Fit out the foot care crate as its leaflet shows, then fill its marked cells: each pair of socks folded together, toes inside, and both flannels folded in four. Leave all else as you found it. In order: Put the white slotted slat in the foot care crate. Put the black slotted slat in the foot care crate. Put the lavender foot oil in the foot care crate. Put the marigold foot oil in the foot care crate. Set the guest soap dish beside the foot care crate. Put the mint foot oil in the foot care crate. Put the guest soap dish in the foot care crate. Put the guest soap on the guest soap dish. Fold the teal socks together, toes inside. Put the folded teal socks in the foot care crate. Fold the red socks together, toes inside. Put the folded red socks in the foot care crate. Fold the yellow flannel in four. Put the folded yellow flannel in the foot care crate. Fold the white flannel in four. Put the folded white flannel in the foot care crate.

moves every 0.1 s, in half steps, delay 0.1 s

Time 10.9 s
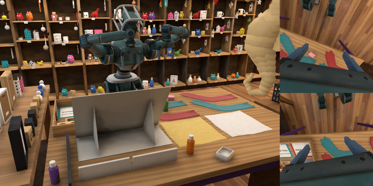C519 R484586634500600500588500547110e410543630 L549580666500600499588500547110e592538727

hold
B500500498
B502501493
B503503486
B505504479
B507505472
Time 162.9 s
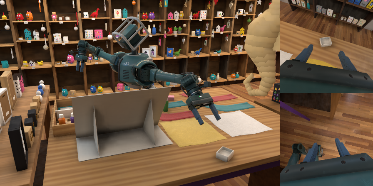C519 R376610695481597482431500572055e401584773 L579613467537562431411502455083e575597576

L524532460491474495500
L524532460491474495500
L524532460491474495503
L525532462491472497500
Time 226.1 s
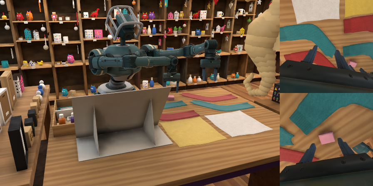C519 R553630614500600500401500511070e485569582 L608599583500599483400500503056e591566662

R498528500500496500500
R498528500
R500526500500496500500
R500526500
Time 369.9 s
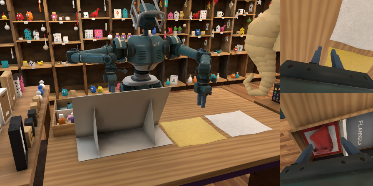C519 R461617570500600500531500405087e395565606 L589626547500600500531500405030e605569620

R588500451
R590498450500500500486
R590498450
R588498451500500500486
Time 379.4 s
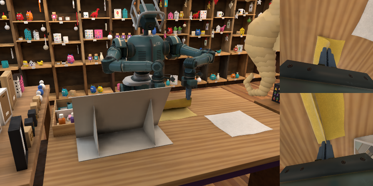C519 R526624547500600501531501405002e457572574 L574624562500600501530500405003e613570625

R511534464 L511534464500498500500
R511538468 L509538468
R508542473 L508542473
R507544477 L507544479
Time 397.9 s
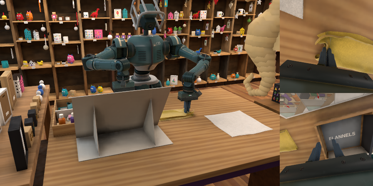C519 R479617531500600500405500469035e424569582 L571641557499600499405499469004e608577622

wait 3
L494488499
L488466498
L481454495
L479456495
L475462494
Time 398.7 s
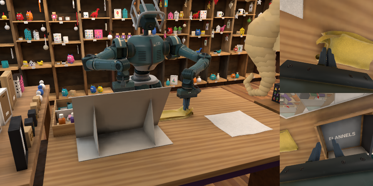C519 R479617531500600500405500469035e424569582 L568634556499600499405498469004e606573621

L473466492
L468470491
L466474489
L464480489500502498500
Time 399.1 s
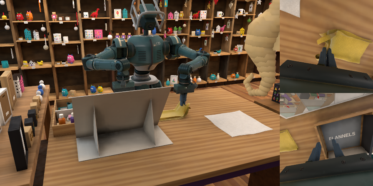C519 R479617530500600500405500469035e424569582 L563628555499600499405498469004e603571618

L462482489
L460486488498500498500
L460490488
L460496488
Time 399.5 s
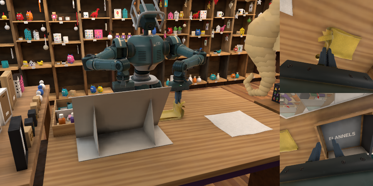C519 R479618530500600500405500469035e424569582 L554624552500600498405499469004e595568614

L460500488
L460506488
L460510488
L462516489
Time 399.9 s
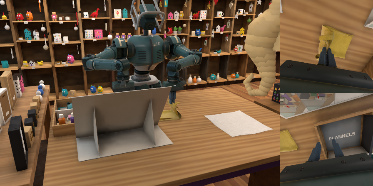C519 R479618530500600500405500469035e424569582 L546624549500600498405499469004e586568612

L464518489498500498500
L468522491
L470526490
L474532492
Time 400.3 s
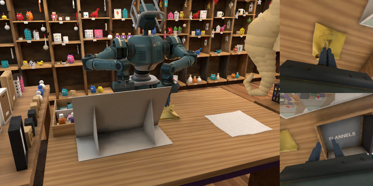C519 R479618530500600500405500469035e424569582 L538628547500600498405500469004e578570610

L477534493
L479538495
L483538496
L491526497
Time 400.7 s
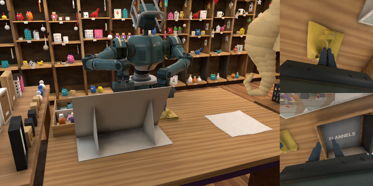C519 R479618530500600500405500469035e424569582 L533636546500600498405500469004e572574610

L498510498
hold
hold
hold
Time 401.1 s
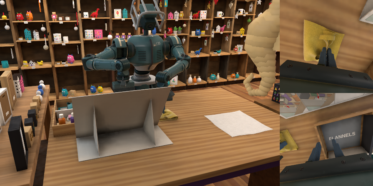C519 R479618530500600500405500469035e424569582 L533638545500600497405500469004e571575610

L500500500500500500514
hold
hold
hold
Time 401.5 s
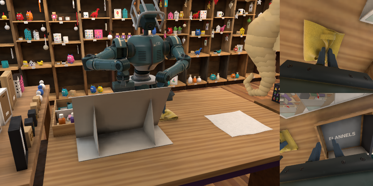C519 R479618530500600500405500469035e424569582 L533638545500600497405499469018e571575610

L500500500500500500507
L496500499498500502500
L491500497496500503500
L485502494495500505500
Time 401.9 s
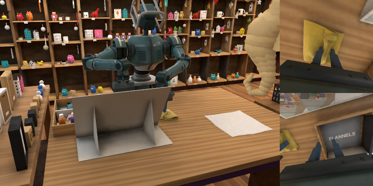C519 R479618530500600500405500469035e424569582 L532638545499600497405498469025e572575610

L478502491495500507500
L472502490493500507500
L468502491493500509500
L468502491491500509500
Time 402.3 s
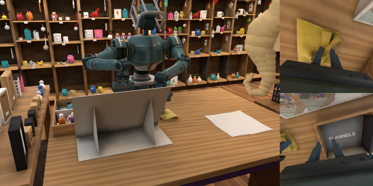C519 R479618530500600500405500469035e424569582 L527638543495600492405493470025e570576610

L468500489491500507500
L468498489495500505500
L470494490498500502503
L481478495
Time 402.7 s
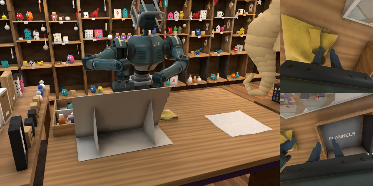C519 R479618530500600500405500469035e424569582 L521638541490599488406487470026e565576610

L492460499
L501454504
L509458507
L526466512502494500500
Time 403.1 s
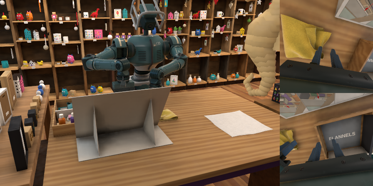C519 R479618530500600500405500469035e424569582 L519630541490599487406487470028e568572610

L543472520504486499503
L563482527506480497500
L573488530506476497500
L580492533506476499500
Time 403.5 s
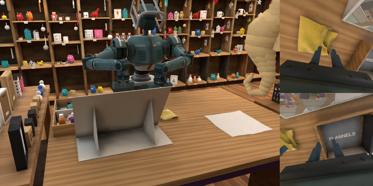C519 R479618530500600500405500469035e424569582 L527625545492599489408488462031e578570610

L582492532506476499500
L582492532508476497500
L582490532508476497500
L582490534506476499500
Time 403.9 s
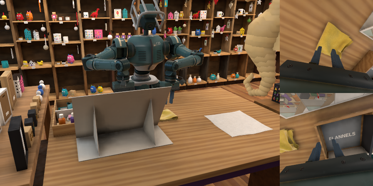C519 R479618530500600500405501469035e424569582 L546623553496600492418492443031e598569616

L582492534506476499500
L580492533508476497500
L580490533508476497500
L582490532506476499500
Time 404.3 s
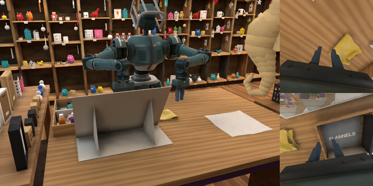C519 R479618530500600500405501469035e424569582 L564621560498600495429495429031e611568623

L582492532506476499500
L580492533506476497500
L575492531506476497500
L547494519
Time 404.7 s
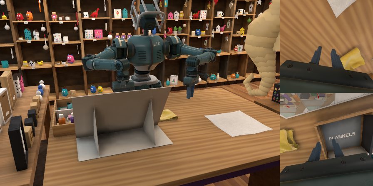C519 R479618530500600500405501469035e424569582 L581619567500600499443499418031e622567632

L517498508502496500500
hold
hold
R534506509500500502500
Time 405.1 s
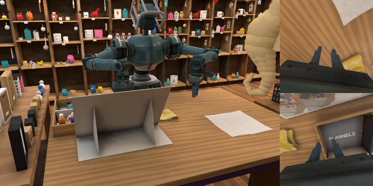C519 R479618530500600500405500469035e424569582 L585619569500600500446500416031e623567633

R569512518
R588514523498500502500
R586512524
R584512524498500502500
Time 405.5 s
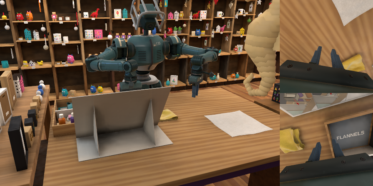C519 R492620534499600500405499469035e434571578 L585619569500600500446500416031e623567633

R584514522
R584514522
R584514522500500502500
R584512522
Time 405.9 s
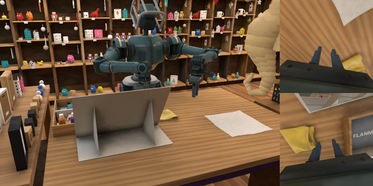C519 R510623539498600500405498469035e448573575 L585619569500600500446500416031e623567633

R584512524
R582512524498500500500
R580514522
R574516519
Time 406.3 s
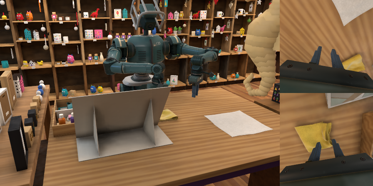C519 R528625544497600499405497469035e463574575 L585619569500600500446500416031e623567633

R563520517
R551524515500500502500
R540526512
R536528513
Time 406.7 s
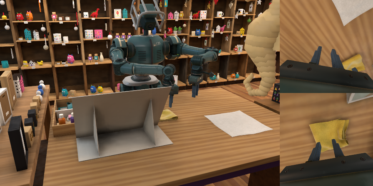C519 R541630548496600499405496469035e474575577 L585619569500600500446500416031e623567633

R532526511
R521516507
R508506501
hold
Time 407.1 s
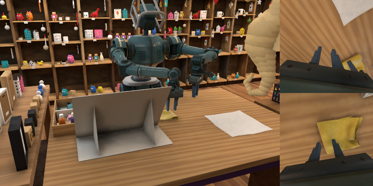C519 R546634549496600499405496469035e479577578 L585619569500600500446500416031e623567633

hold
R500512500
R500524500
R500532500498500500500
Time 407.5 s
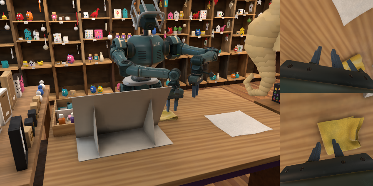C519 R546637549496600499405496469035e479578578 L585619569500600500446500416031e623567633

R500530500
R500518500
hold
R500500500
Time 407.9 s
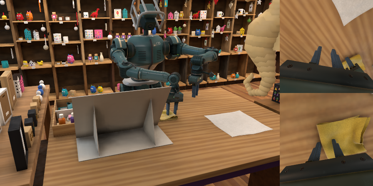C519 R546641549496600498405496469035e479580579 L585619569500600500446500416031e623567633

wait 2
R500504500
R500506500
R500508500
R498506500
R494508499
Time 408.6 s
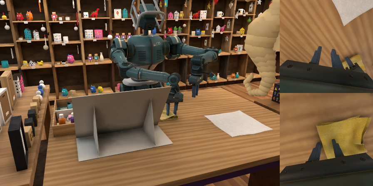C519 R546641549496600498405496469035e479580579 L585619569500600500446500416031e623567633

R490508498500500502488
R487508496
R487508496502502500482
R490506498
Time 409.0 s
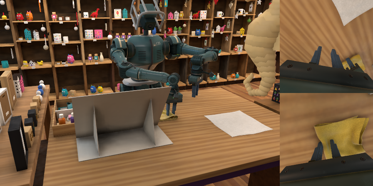C519 R544641549495600498405495469019e478580579 L585619569500600500446500416031e623567633

R490508498502500500492
R491508497500500500494
R494508499
hold
